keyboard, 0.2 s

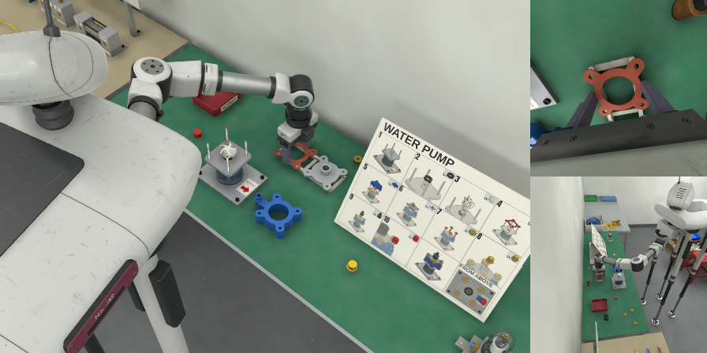R 75 1227 1068, -1 100 0, 69 1 72, 75. Base. Camera 1250, -1 78 62, 100 1 0

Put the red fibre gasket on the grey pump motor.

> a2 r26 x6
